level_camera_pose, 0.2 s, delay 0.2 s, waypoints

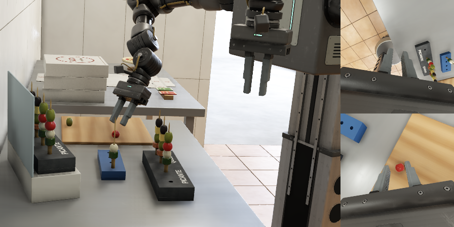R -127 423 1592, -35 82 -45, -78 1 63, 34. L 183 191 1038, 0 100 0, -91 0 42, 20. Camera 490, 2 24 97, 100 -7 0
R468606648465582455422501563034 L546548509500600500409500542020

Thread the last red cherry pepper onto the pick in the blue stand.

R467606648468587461423500564034
